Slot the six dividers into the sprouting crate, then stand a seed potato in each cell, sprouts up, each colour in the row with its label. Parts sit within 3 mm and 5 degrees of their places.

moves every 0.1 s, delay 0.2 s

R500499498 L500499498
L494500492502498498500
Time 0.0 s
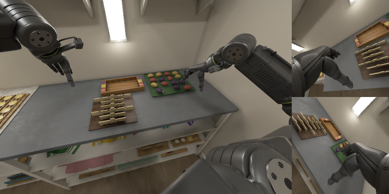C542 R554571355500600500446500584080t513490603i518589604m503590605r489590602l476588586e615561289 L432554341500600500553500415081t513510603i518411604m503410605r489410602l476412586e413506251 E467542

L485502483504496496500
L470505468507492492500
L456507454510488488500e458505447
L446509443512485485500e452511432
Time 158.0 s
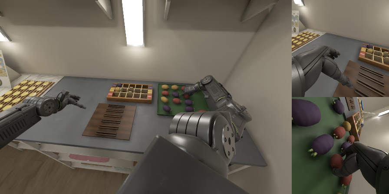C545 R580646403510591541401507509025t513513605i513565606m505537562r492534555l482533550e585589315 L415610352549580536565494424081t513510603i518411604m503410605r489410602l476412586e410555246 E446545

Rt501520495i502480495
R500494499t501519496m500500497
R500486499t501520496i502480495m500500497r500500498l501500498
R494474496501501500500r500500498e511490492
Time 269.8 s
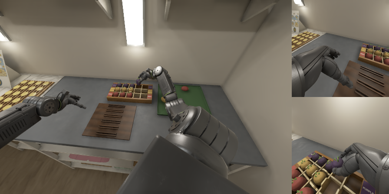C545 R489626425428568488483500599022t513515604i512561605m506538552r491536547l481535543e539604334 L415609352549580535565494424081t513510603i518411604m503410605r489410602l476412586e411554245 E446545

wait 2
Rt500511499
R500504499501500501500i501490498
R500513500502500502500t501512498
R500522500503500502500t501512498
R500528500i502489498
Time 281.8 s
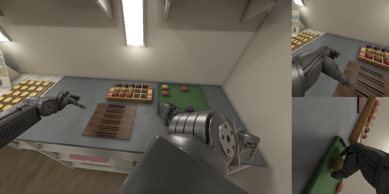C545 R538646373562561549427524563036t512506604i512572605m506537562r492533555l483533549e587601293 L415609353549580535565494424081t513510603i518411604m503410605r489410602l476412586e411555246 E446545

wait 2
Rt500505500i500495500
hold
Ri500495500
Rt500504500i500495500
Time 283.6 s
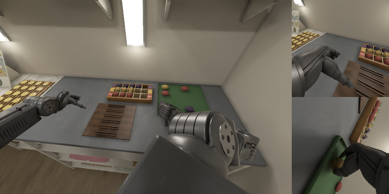C545 R538646373563560549427524563021t513515604i513560605m506537557r492533552l482533546e587601293 L415609353549580535565494424081t513510603i518411604m503410605r489410602l476412586e411555246 E446545

R500495498i500491498m500500498r500500498l500501498
R500487498m500500498r500500498
R498473500501501502500m500500498
R495458503501504505500
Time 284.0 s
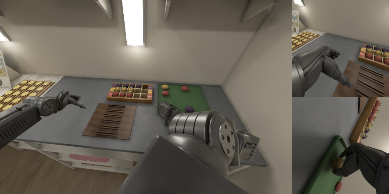C545 R538645372563560549427524563022t513514605i513561605m506537555r492533549l482534544e587600293 L415609353549580535565493424081t513510603i518411604m503410605r489410602l476412586e411555246 E446545

R488453509501510513500m500501499r499501499l500501499e494501515
R479459517501517522500t501511498i501490498
R472469523502523530500t501514498i501488498
R468478527502527534500t501516497i502486497r500501499
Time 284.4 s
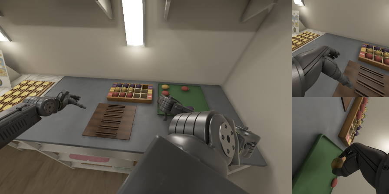C545 R533630376557570542433511573022t513514605i512561605m506538553r491534548l482535543e586600297 L415609353549580536565494424081t513510603i518411604m503410605r489410602l476412586e410555246 E446545

R467482527502528536500t501517496i502484496e454532520
R467484527503528536500t501519496i503482495r500501499e470510530
R468485526503528536500t501520495i503480494r500501499e490484542
R469486526503528536500e500471547
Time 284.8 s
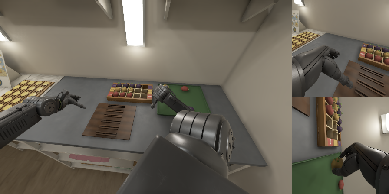C545 R523626384538588530457489589021t513515605i512561605m506538553r492535547l482535543e572610305 L415610353549580535565493424081t513510603i518411604m503410605r489410602l476412586e411555246 E446545

R470488526502528536500r500501500e496474542
R469489526503528537500e487484534
R469490525503528537500e480494526
R468491525503528537500e473503519
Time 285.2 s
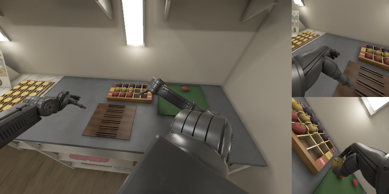C545 R509622395504597525502475597021t513515604i513560605m506538553r492536547l482535543e570602319 L415609353549580535565494424081t513510603i518411604m503410605r489410602l476412586e410554246 E446545

R468492524502528536500e465513513
R468493524502528536500e457521507
R468497523503527536500e451526501
R468502523503527535500e448526497
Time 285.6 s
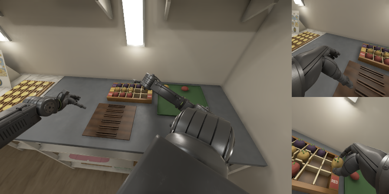C545 R499620403476592530538481590021t513515604i513560605m506538553r492536547l482535543e560605324 L415610353549580536565494424081t513510603i518411604m503410605r489410602l476412586e411554246 E446545

R473511518503523530500
R481521512502516521500
R489523505501509512500
hold
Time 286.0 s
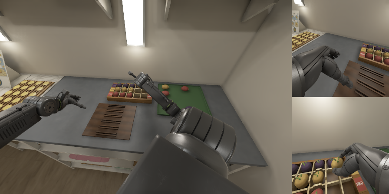C545 R489623411454578542566499575021t513515604i513560605m506538553r492536547l482535543e545613323 L415610352549580535565493424081t513510603i518411604m503410605r489410602l476412586e411554246 E446545

hold
Rt502514497i501486497m500500499
R500500498t502509499i500491499
hold
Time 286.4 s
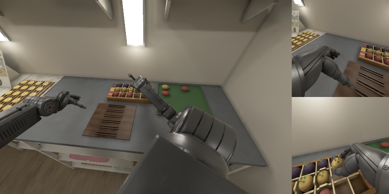C545 R488626411453577543568500573021t513515604i513560605m506538553r492536547l482535543e543615321 L415609353549580535565494424081t513510603i518411604m503410605r489410602l476412586e411554246 E446545

hold
Ri501490498
hold
hold
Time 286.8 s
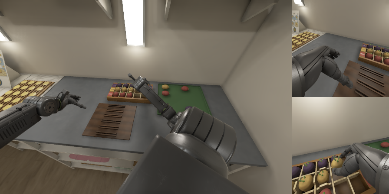C545 R488626411453577543568500573022t514515605i512561606m506538552r492536547l482535543e543615321 L415609353549580535565493424081t513510603i518411604m503410605r489410602l476412586e411554246 E446545

R501508499499500501500
R501518500498500502500
R501526500
R501528499
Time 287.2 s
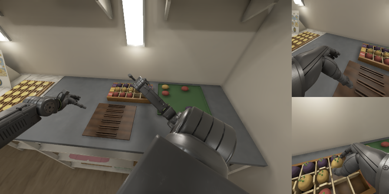C545 R488629412452577543568502573022t514514605i512561606m506538552r492536547l482535543e543615320 L415609353549580535565494424081t513510603i518411604m503410605r489410602l476412586e411554246 E446545

R500524498t500510498i502491498m500500501
R500517498
R500509498
hold
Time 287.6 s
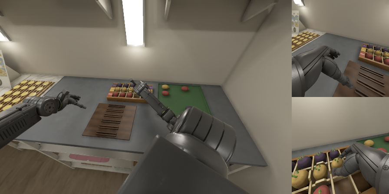C545 R488638412451577542568503573022t513514604i513561605m506538553r492536547l482535543e542617318 L415609353549580535565493424081t513510603i518411604m503410605r489410602l476412586e411554246 E446545

hold
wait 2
Rt500505499i501495499
Rt501500500i500499500
Rt500499500i500501500
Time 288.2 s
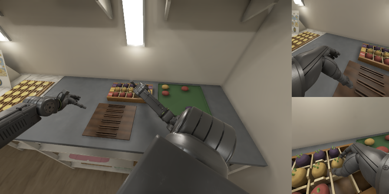C545 R488639412451577542568503573022t513514604i513561605m506538553r492536547l482535543e542617318 L415609353549580535565493424081t513510603i518411604m503410605r489410602l476412586e411554246 E446545

Rt500499500i500502500
Rt500498500i500502500
Rt500497500i500503500
Rt500493500i500509500m500499503r500500501l500499501
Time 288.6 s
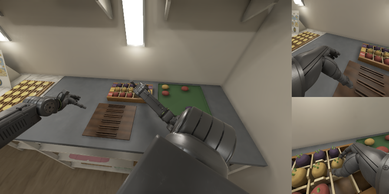C545 R488639412451577542568503573025t513512604i513563606m506538553r492536547l482535543e542617318 L415609353549580535565494424081t513510603i518411604m503410605r489410602l476412586e411554246 E446545

Rt500495500i500508500m500499506r500498505l500498504
Rt499497500m500499506r500499504l500499503
Rm500500505
R501492499m499500504r500500502l500500501e502496505
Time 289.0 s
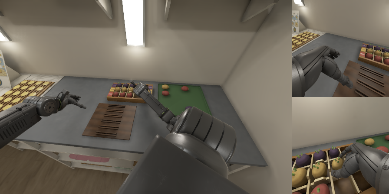C545 R488639412451577542568503573034t513507604i513571606m506537557r492535550l482533545e542617318 L415609353549580535565493424081t513510603i518411604m503410605r489410602l476412586e411554246 E446545

R501481499l500500501
R510470499500498501500l500500501
R527463499500493502500r500500502l500500501
R548467498499487504500l500500501
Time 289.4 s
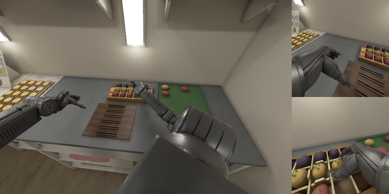C545 R489634412451577542568503574035t512507604i513572606m505537562r492534553l482534547e543616319 L415610353549580535565493424081t513510603i518411604m503410605r489410602l476412586e411554246 E446545

R565477498499481505500r500500502l500500501
R576487498499478506500r500499502l501499502
R580493498499477507500
R581497498499477507500
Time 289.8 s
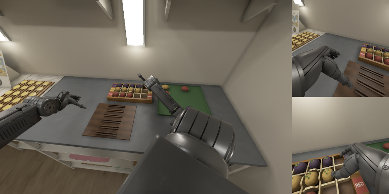C545 R507626411440574530552508585035t512507604i513572606m505537562r492534555l482533549e563610316 L415609353549580535565494424081t513510603i518411604m503410605r489410602l476412586e411554246 E446545

R581500499499477508500
R579504500499478507500
R576509500499479507500
R560516499500483506500
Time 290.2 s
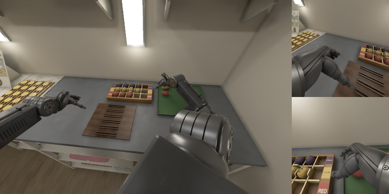C545 R531627410430570513530512595035t512507604i513572606m505537562r492533556l482532550e581599310 L415610353549580536565494424081t513510603i518411604m503410605r489410602l476412586e410555246 E446545

R535523498501488505500
R514523498
R503515498
hold
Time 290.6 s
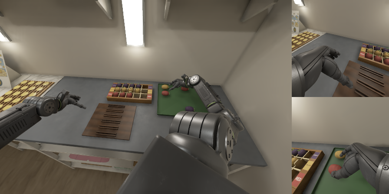C545 R549634410424565499510514598035t512507604i513572606m505537562r492533556l482532550e580598312 L415610352549580536565494424081t513510603i518411604m503410605r489410602l476412586e410555246 E446545

hold
hold
hold
hold
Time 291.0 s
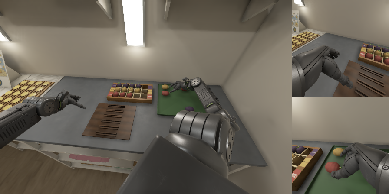C545 R550636410424565498510514599035t512507604i513572606m505537562r492533556l482532550e579599312 L415610353549580535565494424081t513510603i518411604m503410605r489410602l476412586e410555246 E446545

hold
R495510498500499500500
R491522498
R488529498
R488527498
R492517498
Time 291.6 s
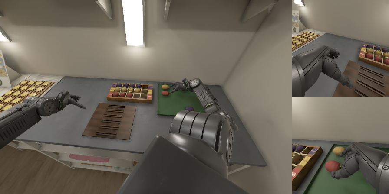C545 R548640410424565498509514599035t512507604i513572606m505537562r492533556l482532550e576601313 L415610353549580536565494424081t513510603i518411604m503410605r489410602l476412586e410555246 E446545

R496508498
hold
hold
hold
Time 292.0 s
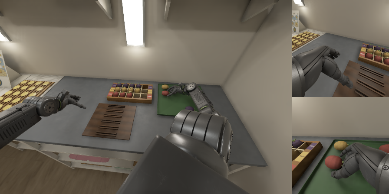C545 R545646409424565498509514599035t512507604i513572606m505537562r492533556l482532550e574603313 L415610352549580535565494424081t513510603i518411604m503410605r489410602l476412586e410555246 E446545

Rt500503500i500498500
Rt500505500i500496500
Ri500496500
Rt500505500i500496500
Rt500504500i500495500
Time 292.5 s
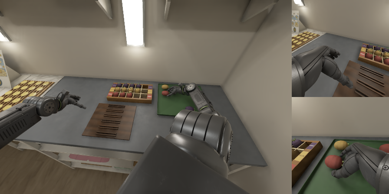C545 R545646409424565498509514599029t513510604i513568606m505537562r492533556l482532550e574603313 L415610353549580535565493424081t513510603i518411604m503410605r489410602l476412586e410555246 E446545

Rt500504500i500495500
Rt500504500i500495500
Rt500504500i500494500
Rt500504500i500499500
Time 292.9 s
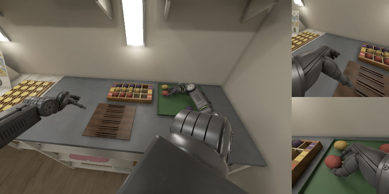C545 R545646409424565498509514599022t513515605i513563606m505537562r492533556l482532550e574603313 L415610353549580535565494424081t513510603i518411604m503410605r489410602l476412586e410555246 E446545

Rt500504499i500494499r500500499
Rt501509499i501490498m501500497r500500497l500501498
Rt501510498i501487497l501500498
Rt501512497i502487497l501500498
Rt501513497m500500497r500500498l500500498
